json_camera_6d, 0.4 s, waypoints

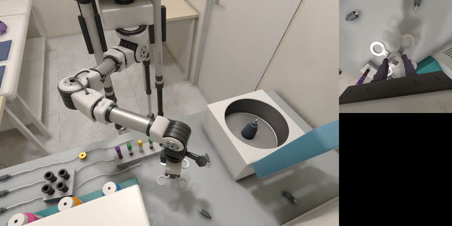R 14 204 683, -3 64 77, -13 76 -64, 37. Base. Camera 775, 3 -64 -77
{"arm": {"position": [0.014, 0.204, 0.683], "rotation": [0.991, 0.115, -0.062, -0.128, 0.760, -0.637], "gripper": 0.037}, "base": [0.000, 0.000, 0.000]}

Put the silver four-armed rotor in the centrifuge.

{"arm": {"position": [0.095, 0.116, 0.655], "rotation": [0.975, 0.188, -0.122, -0.222, 0.744, -0.631], "gripper": 0.027}, "base": [0.000, 0.000, 0.000]}
